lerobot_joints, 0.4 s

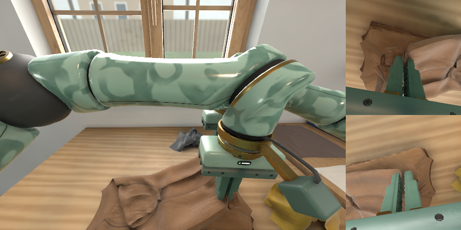R joints 124 32 -77 98 153 -136 -60, 558 -141 919, 1 0 -100, -1 -100 0, 6. L joints 140 -5 -88 91 -96 108 -121, 420 -103 921, -1 0 -100, 6 100 0, 5. Torso joints 103. Base. Head 0 26. Camera 279 0 1161, 90 0 -44, 0 -100 0
{"right_j1.pos": 123.8, "right_j2.pos": 32.3, "right_j3.pos": -77.5, "right_j4.pos": 97.6, "right_j5.pos": 153.2, "right_j6.pos": -136.1, "right_j7.pos": -60.0, "right_grip.pos": 6, "left_j1.pos": 140.3, "left_j2.pos": -4.9, "left_j3.pos": -88.0, "left_j4.pos": 91.4, "left_j5.pos": -96.2, "left_j6.pos": 107.8, "left_j7.pos": -121.3, "left_grip.pos": 4, "t1.pos": 102.7, "forward.pos": 0.0, "left.pos": 0.0, "turn_left.pos": 0.0, "pan.pos": -0.1, "tilt.pos": 25.8}

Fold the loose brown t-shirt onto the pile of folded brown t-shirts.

{"right_j1.pos": 122.5, "right_j2.pos": 33.0, "right_j3.pos": -77.1, "right_j4.pos": 98.4, "right_j5.pos": 151.9, "right_j6.pos": -135.8, "right_j7.pos": -60.4, "right_grip.pos": 6, "left_j1.pos": 139.4, "left_j2.pos": -5.5, "left_j3.pos": -88.4, "left_j4.pos": 91.5, "left_j5.pos": -96.6, "left_j6.pos": 106.9, "left_j7.pos": -120.5, "left_grip.pos": 0, "t1.pos": 102.7, "forward.pos": 0.0, "left.pos": 0.1, "turn_left.pos": 0.0, "pan.pos": -0.2, "tilt.pos": 25.8}
